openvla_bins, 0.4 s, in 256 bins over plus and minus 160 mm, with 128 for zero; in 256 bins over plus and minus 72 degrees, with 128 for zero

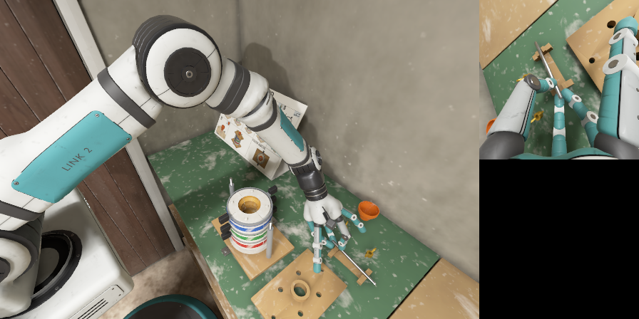R 265 233 638, 38 91 17, -45 2 89, 13, tips 0 -20 147, 109 -35 133, 7 9 147, -7 10 147, -86 -28 147. Base. Camera 645, -6 -75 -66

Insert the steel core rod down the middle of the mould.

129 126 124 128 128 128 12 128 131 128 128 128 128 128 128 128 128 128 128 128 128 128 128 128 128
